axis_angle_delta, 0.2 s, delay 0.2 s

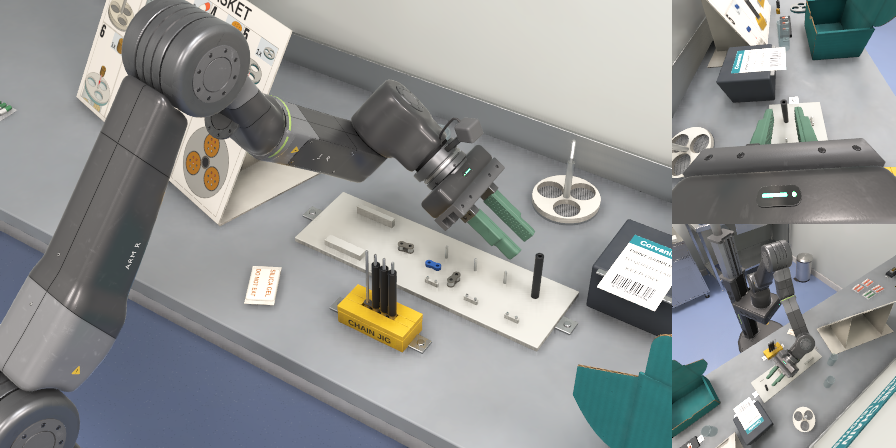R 467 -515 92, -31 -77 -55, -93 38 0, 30. Camera -609 -530 1062, 73 17 -66, 20 -98 -3

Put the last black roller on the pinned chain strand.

position: -1.0 -2.3 -1.6
